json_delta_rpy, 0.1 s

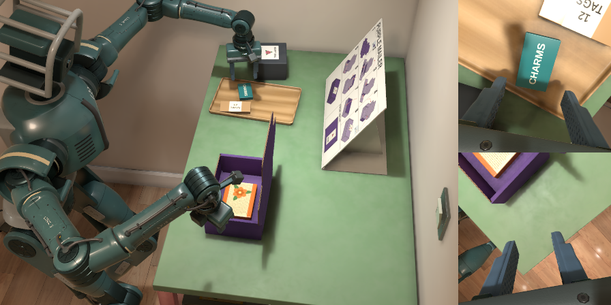R 500 -241 209, 2 27 -96, 85 -50 -13, 39. L 471 487 66, 0 0 -100, -97 -24 0, 64. Base. Camera 713 -1127 1391, -13 68 -72, 99 15 -3

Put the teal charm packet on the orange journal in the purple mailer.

{"left": {"position": {"x": 0.2, "y": -3.0, "z": -5.0}}}
